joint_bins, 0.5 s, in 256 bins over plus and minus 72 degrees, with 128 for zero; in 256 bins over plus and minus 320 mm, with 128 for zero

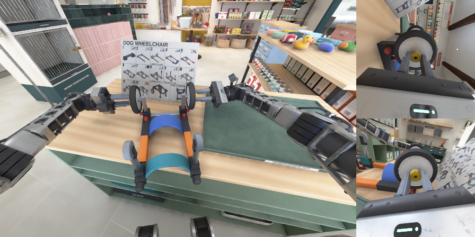R joints 63 34 -66 46 -20 81 -124, 565 -144 111, 1 100 0, 92 -1 40, 27. L joints 58 30 -48 43 -36 86 -15, 567 143 111, -1 -100 0, -18 0 98, 26. Torso joints 277. Base. Head -7 43. Camera 122 -10 405, 72 -9 -69, -12 -99 0

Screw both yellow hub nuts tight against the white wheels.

135 130 109 128 143 126 232 40 124 124 143 128 114 131 22 40 129 128 128 128 128 128
